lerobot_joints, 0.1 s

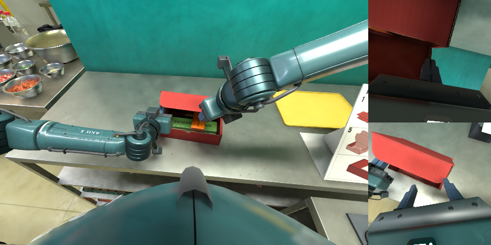R joints 123 28 -123 128 -111 57 79, 427 -67 176, 50 13 -85, 44 -89 12, 66. L joints 67 40 -102 122 -15 -77 100, 506 103 108, 95 -11 -30, 11 99 -1, 2. Torso joints 394. Base. Head 3 49. Camera 107 3 499, 65 3 -76, 5 -100 0
{"right_j1.pos": 123.3, "right_j2.pos": 27.8, "right_j3.pos": -122.9, "right_j4.pos": 128.0, "right_j5.pos": -111.0, "right_j6.pos": 56.6, "right_j7.pos": 79.3, "right_grip.pos": 60, "left_j1.pos": 66.7, "left_j2.pos": 40.5, "left_j3.pos": -102.3, "left_j4.pos": 122.0, "left_j5.pos": -14.7, "left_j6.pos": -77.1, "left_j7.pos": 100.2, "left_grip.pos": 2, "t1.pos": 394.2, "forward.pos": 0.0, "left.pos": 0.0, "turn_left.pos": 0.0, "pan.pos": 2.7, "tilt.pos": 49.2}

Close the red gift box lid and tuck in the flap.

{"right_j1.pos": 124.6, "right_j2.pos": 26.8, "right_j3.pos": -122.4, "right_j4.pos": 123.3, "right_j5.pos": -100.3, "right_j6.pos": 53.6, "right_j7.pos": 62.0, "right_grip.pos": 60, "left_j1.pos": 66.6, "left_j2.pos": 40.2, "left_j3.pos": -102.4, "left_j4.pos": 121.7, "left_j5.pos": -14.6, "left_j6.pos": -77.7, "left_j7.pos": 100.1, "left_grip.pos": 0, "t1.pos": 394.7, "forward.pos": -0.1, "left.pos": 0.0, "turn_left.pos": 0.0, "pan.pos": 2.7, "tilt.pos": 49.1}
